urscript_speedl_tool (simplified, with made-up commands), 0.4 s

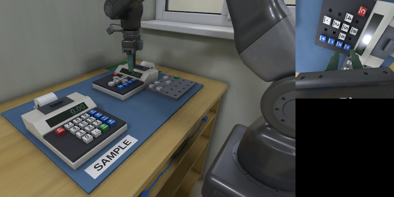R -63 261 714, 0 100 0, 18 0 98, 29. Base. Camera 377, 1 50 86, 100 -1 0

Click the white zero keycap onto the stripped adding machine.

speedl(in_tool([-0.095, 0.013, 0.013, 0.01, 0.00, -1.26]), a=5)
rq_move(186)
set_base([0.000, 0.000, 0.000])
